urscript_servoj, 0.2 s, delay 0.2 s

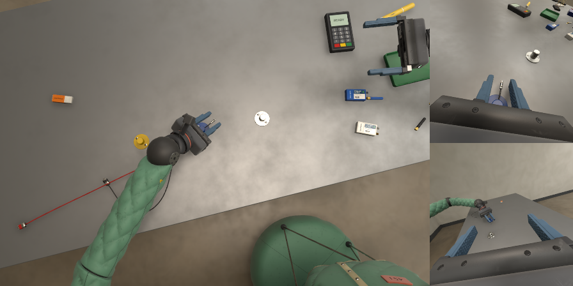R joints 73 43 -56 109 -53 42 -41, 741 -2 1105, 4 99 -13, 100 -3 4, 110. L joints -41 88 37 125 -66 38 -34, 640 402 874, 48 -66 -58, -81 -59 0, 34. Torso joints 482. Camera 425 409 1951, 13 -1 -99, -9 -100 0
servoj([1.2767, 0.7546, -0.9762, 1.9043, -0.9221, 0.7256, -0.7089]) # right
rq_move(0) # right
servoj([-0.7073, 1.5424, 0.6515, 2.1772, -1.1489, 0.6625, -0.5986]) # left
rq_move(176) # left
set_torso([0.482])

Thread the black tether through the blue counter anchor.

rq_move(255) # left
